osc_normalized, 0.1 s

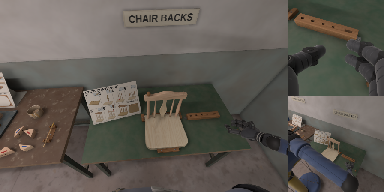R 574 -649 147, 76 27 -60, 34 -94 0, 38, tips 0 -31 176, 15 29 178, -15 29 178. Base. Camera 131 -14 998, 66 -2 -75, -3 -100 -1

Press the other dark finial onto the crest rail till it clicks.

[-0.033, -0.122, -0.074, 0.007, 0.008, -0.068, 0.51, 0.000, 0.000, 0.000, 0.000, 0.000, 0.000, 0.000, 0.000, 0.000, 0.000, 0.000, 0.000]
